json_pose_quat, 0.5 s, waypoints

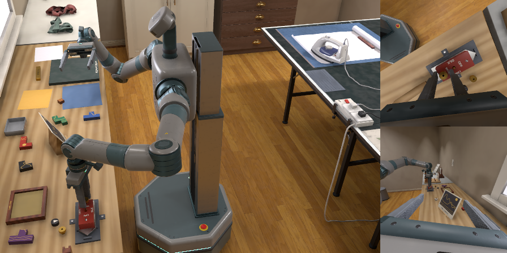R 489 -197 1082, 23 95 -23, 96 -26 -11, 128. L 460 496 868, 0 0 -100, 33 94 0, 39. Base. Camera 281 1664 2016, -15 -80 -58, -98 18 1
{"right": {"position": [0.489, -0.197, 1.082], "rotation": [0.413, -0.642, -0.448, -0.465], "gripper": 0.128}, "left": {"position": [0.460, 0.496, 0.868], "rotation": [0.002, -0.169, -0.986, -0.002], "gripper": 0.039}, "base": [0.000, 0.000, 0.000]}

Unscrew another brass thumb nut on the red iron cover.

{"right": {"position": [0.490, -0.197, 1.082], "rotation": [0.412, -0.642, -0.449, -0.465]}, "left": {"position": [0.459, 0.495, 0.867], "rotation": [0.001, -0.070, -0.998, -0.001], "gripper": 0.015}}
